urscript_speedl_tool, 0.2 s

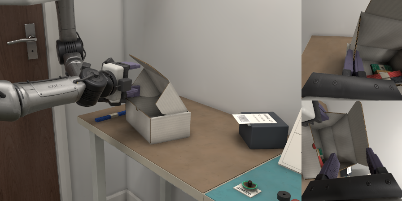R -56 279 1019, 59 8 80, 12 -99 1, 65. L -52 370 1186, 92 8 38, 38 1 -92, 2. Base. Camera 480, 0 32 95, 100 0 0

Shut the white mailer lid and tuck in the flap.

speedl(in_tool([0.094, 0.024, 0.044, 0.61, -0.06, 0.34]), a=5) # right
rq_move(48) # right
speedl(in_tool([0.000, 0.000, 0.000, 0.00, 0.00, 0.00]), a=5) # left
rq_move(255) # left
set_base([0.000, 0.000, 0.00])
